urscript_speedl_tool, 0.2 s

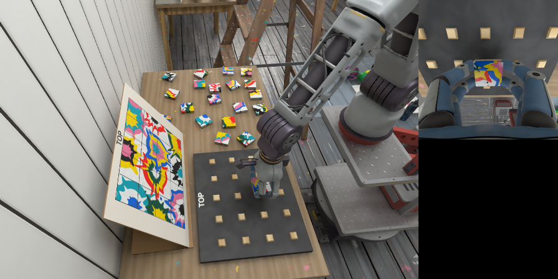R 151 676 367, -1 100 -1, -11 0 99, 45, tips 19 -30 146, 18 31 146, -18 30 146, -18 -30 146. Camera 746, -1 78 63, 100 1 0

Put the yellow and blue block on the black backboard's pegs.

speedl(in_tool([0.003, -0.010, 0.003, 0.03, 0.02, 0.04]), a=5)
rq_move(194)
set_thumb([0.000, 0.000, 0.000])
set_index([0.000, 0.000, 0.000])
set_middle([0.000, 0.000, 0.000])
set_ring([0.000, 0.000, 0.000])
